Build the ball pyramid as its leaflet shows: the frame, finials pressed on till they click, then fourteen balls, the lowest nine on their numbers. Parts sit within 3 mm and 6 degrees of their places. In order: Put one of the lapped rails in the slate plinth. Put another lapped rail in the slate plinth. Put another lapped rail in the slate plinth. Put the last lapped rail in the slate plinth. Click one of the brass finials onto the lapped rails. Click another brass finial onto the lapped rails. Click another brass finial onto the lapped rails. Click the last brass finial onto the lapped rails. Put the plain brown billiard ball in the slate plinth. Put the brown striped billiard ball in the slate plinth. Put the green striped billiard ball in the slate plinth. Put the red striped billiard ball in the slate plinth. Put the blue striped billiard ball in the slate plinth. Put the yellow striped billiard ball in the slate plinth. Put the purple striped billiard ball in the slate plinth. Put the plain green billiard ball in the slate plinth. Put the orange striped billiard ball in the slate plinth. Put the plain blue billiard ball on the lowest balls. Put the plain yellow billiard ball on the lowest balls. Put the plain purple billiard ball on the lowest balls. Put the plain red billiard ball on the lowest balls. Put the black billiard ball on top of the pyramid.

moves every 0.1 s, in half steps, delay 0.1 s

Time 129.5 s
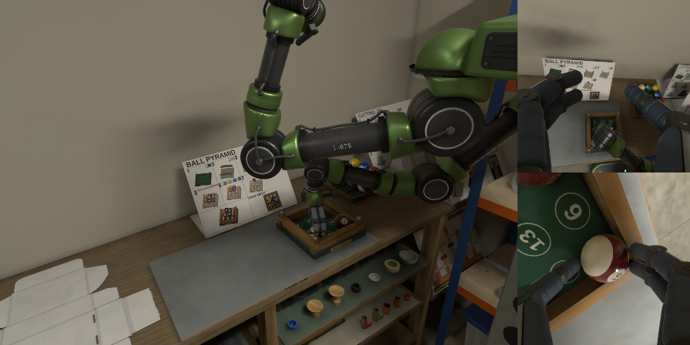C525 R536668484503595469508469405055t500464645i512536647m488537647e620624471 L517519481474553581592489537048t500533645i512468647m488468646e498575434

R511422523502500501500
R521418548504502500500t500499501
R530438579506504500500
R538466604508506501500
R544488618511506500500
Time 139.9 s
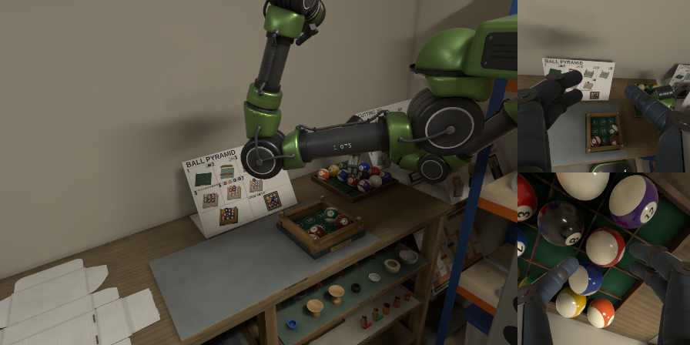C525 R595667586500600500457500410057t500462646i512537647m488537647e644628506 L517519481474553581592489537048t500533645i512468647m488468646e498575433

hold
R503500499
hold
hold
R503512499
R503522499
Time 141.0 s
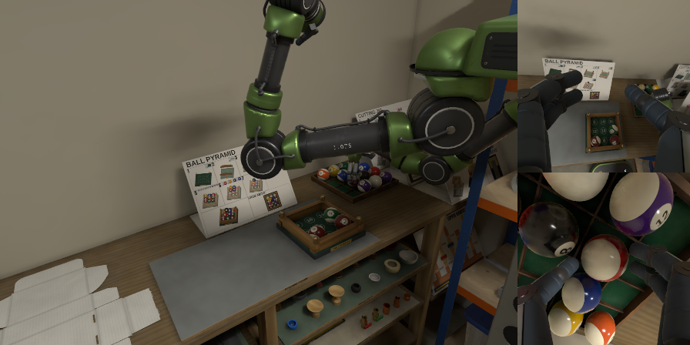C525 R595674585500600500457500410057t500462646i512537647m488537647e645629505 L517519481474553581592489537048t500533645i512468647m488468646e498575433

hold
Rt500504500i500496500m500496500
R502498501499498502500t500505500i500495500m500490500
Rt500505500i500495500m500495500
Rt500505500i500495500m500495500
R503498499500500500500t500501500i500499500m500501500
Rt500510497i500493498m500491498
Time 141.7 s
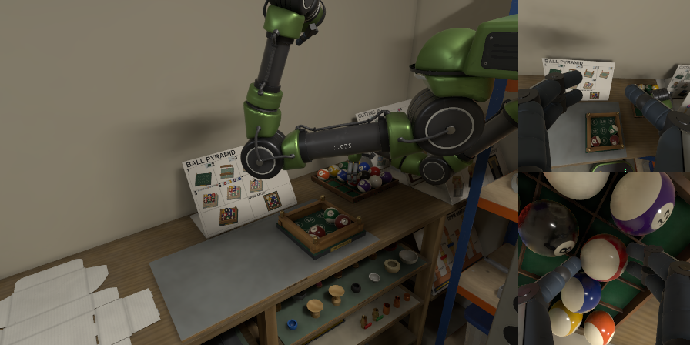C525 R595674586500600500458500409050t500466646i512533647m488533647e645629505 L517519481474553581592489537048t500533645i512468647m488468646e498575433

Rt500520494i500485496m500483496
R503494499t500528490i500478494m500476493
R503470499
R503438499i500478494m500476493
R500402496
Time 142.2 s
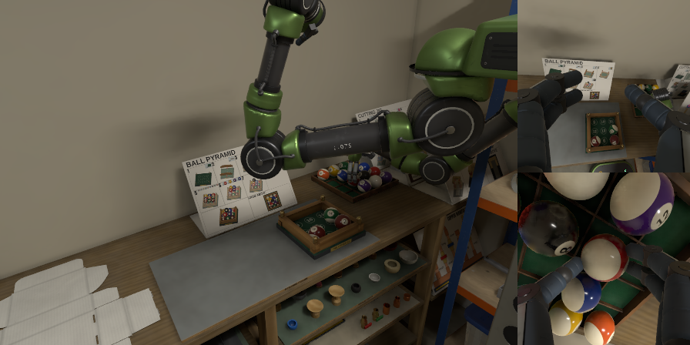C525 R595673585500600500458500409045t500469645i512532646m488532647e645629505 L517519481474553581592489537048t500533645i512468647m488468646e498575433

R495384485502500501500
R473396458506502500500
R450424428511504500500
R432460402513506499500
R425482391515506499500
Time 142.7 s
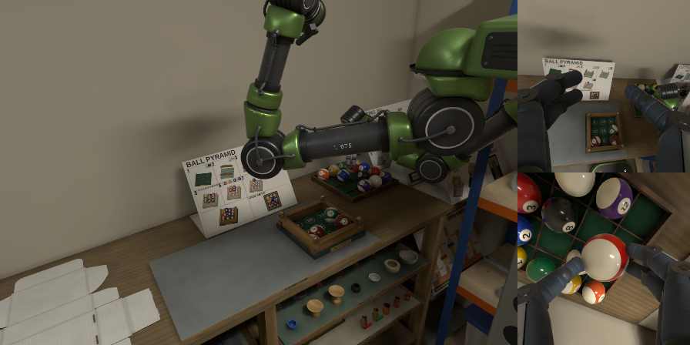C525 R590652580499600504457503410045t500469644i512532646m488532647e641627504 L517519481474553581592489537048t500533645i512468647m488468646e498575433

R422494388517506500500
R422498388517504500500
R422500388517504500500
R422498388515504499500
R420500387515504499500
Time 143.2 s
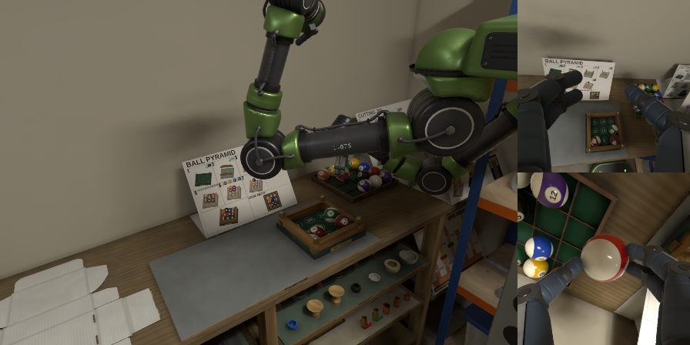C525 R573650555500599517454515413045t500469644i512532646m488532647e634630490 L517519481474553581592489537048t500533645i512468647m488468646e498575433

R420498387517504500500
R420500387517504500500
R424504389515504499500
R432528402513504500500
R444556420511502500500
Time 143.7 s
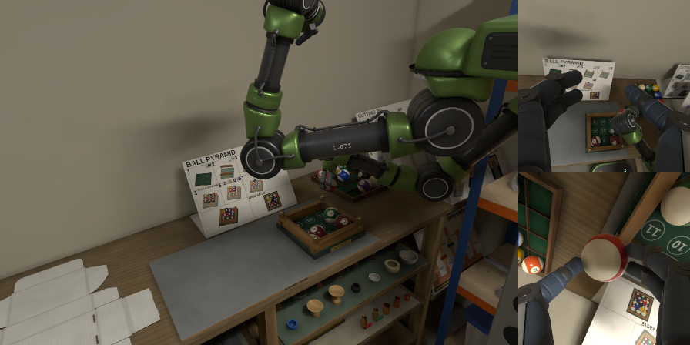C525 R556651533502596528451526417045t500469644i512532646m488532647e625627478 L517519481474553581592489537048t500533645i512468647m488468646e498575434

R467574450
R487576476
R500562494
R503544499499500502500
R503522499
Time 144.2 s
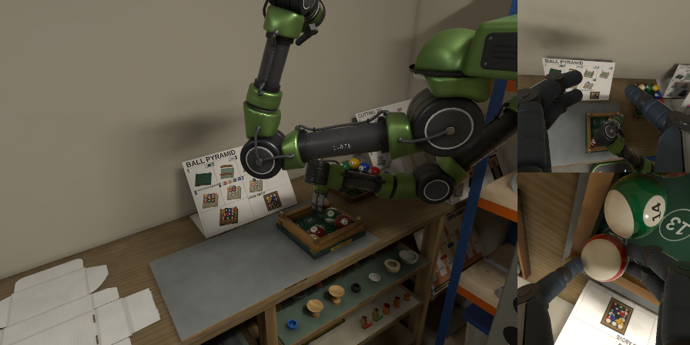C525 R547665520503594534450531419045t500469644i512532646m488532647e622625472 L517519481474553581592489537048t500533645i512468647m488468646e498575434

hold
hold
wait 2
Rt500519495i500483496m500481495
R504498500500498500500t500507499i500494499m500494499
Rt500499500i500501500m500501500
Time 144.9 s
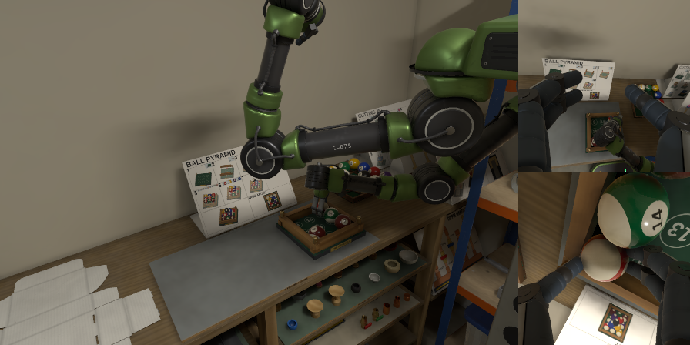C525 R547668520502594534450531419045t500469645i512532646m488532647e622626472 L517519481474553581592489537048t500533645i512468647m488468646e498575434

Rt500498500i500502500m500502500
Rt500497500i500503500m500503500
Rt500497500i500503500m500503500
Ri500503500m500503500
R502494501t500498500i500502500
R503472499t500498500m500501500
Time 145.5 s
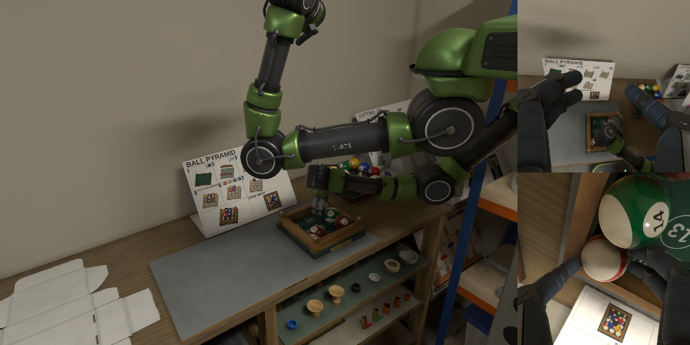C525 R547668520502594534451531419055t500464645i512536646m488536647e623626472 L517519481474553581592489537048t500533645i512468647m488468646e498575434

R503444503
R513424522497498501500
R528418546496494500500t500499501
R542440575491488501500
R553466599487486500500
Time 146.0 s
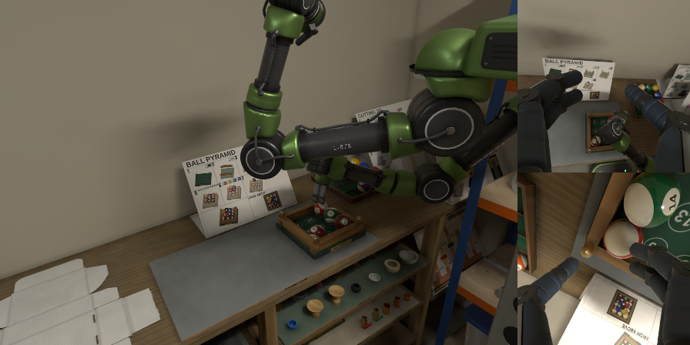C525 R549655525501595532452529417057t500462645i512537646m488537647e623626474 L517519480474553581592489537048t500533645i512468647m488468646e498575434

R561488612485484499500
R561496617485484499500
R562498615487482500500
R562498615487482500500
R562498615487482500500
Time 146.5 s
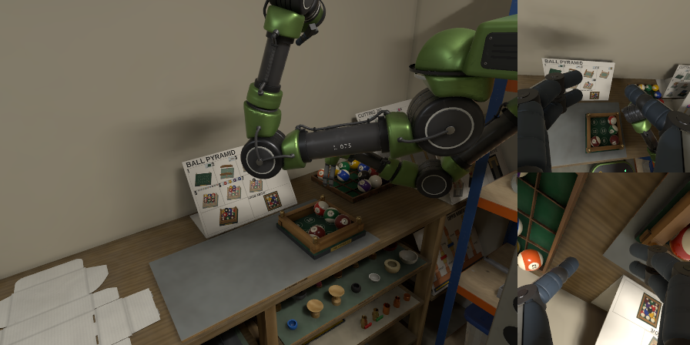C525 R561653550498598521464519409057t500462646i512537646m488537647e630629485 L517519481474553581592489537048t500533645i512468647m488468646e498575434

R562496615487482500500
R562498615487482500500
R561498617486482497500
R561498617486482497500
R561498617486482497500
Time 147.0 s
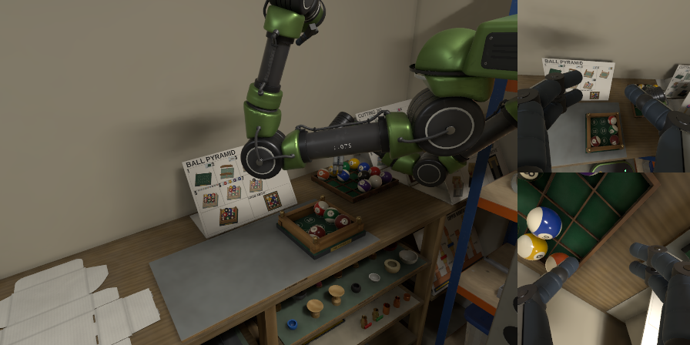C525 R574653576498599510477509403057t500462646i512537646m488537647e635627499 L517519481474553581592489537048t500533645i512468647m488468646e498575434

R560504614488482498500
R559516607489484496500
R545540581492488497500
R529564549496492499500
R514572520
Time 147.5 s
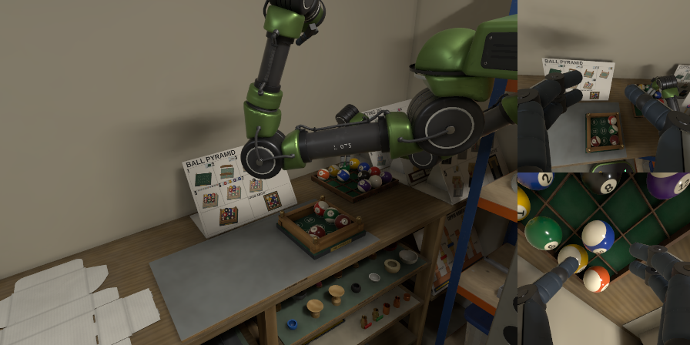C525 R586658598500600500489500401057t500462646i512537646m488537647e638618515 L517519481474553581592489537048t500533645i512468647m488468646e498575433

R507562505
R503538499
R503518499
hold
hold
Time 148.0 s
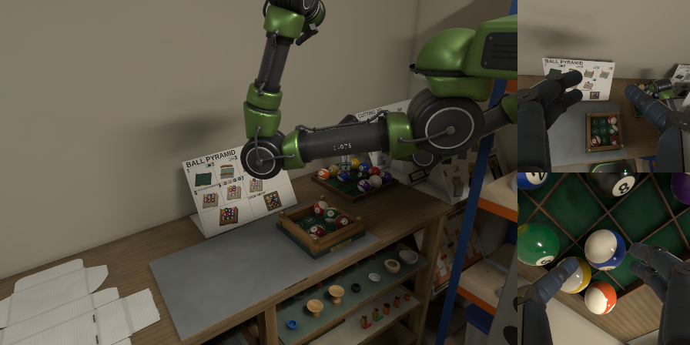C525 R587668600500600500490500400057t500462646i512537646m488537647e640619515 L517519481474553581592489537048t500533645i512468647m488468646e498575433

hold
hold
R503510499
R503522499
R503530497
R503530497
